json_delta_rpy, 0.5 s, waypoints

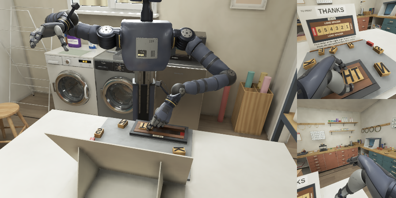R 442 -404 432, 74 21 -64, 51 -80 33, 96, tips 15 -12 123, 21 106 124, 4 106 125, -13 107 122, -28 104 102. L 445 4 48, -16 -50 -85, -95 30 0, 29, tips 14 -16 125, 15 -75 126, 7 -45 63, -10 -43 56, -22 -42 51. Base. Camera 1309 -81 627, -89 8 -45, 7 100 3

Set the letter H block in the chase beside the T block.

{"right": {"position": {"x": 0.0, "y": -0.4, "z": -0.2}}, "left": {"position": {"x": -1.2, "y": -1.3, "z": -0.1}, "rotation": {"roll": -1.0, "pitch": 0.3, "yaw": 0.0}, "grip": 0.36, "thumb": {"thumb_x": 0.1, "thumb_y": 4.2, "thumb_z": -0.1}, "index": {"index_x": 0.2, "index_y": -4.4, "index_z": -0.1}, "middle": {"middle_x": 0.0, "middle_y": 0.0, "middle_z": -0.1}, "ring": {"ring_x": -0.1, "ring_y": -0.3, "ring_z": -0.3}, "little": {"little_x": 0.4, "little_y": 0.0, "little_z": 0.2}}, "base": {"forward": 0.1, "left": 0.0, "turn_left": 0.0}}
